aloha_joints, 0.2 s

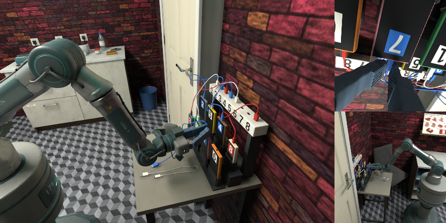R joints 11 55 102 -22 -72 9, 806 -54 913, 98 18 6, -18 98 1, 9. Torso joints 104. Base. Camera 559 -602 1360, 15 84 -52, 97 -22 -6
[0.186, 0.963, 1.776, -0.390, -1.259, 0.156, 0.10, 0.104, 0.000, 0.000, 0.000]

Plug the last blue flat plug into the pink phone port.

[0.187, 0.962, 1.776, -0.391, -1.259, 0.157, 0.21, 0.104, 0.000, 0.000, 0.000]
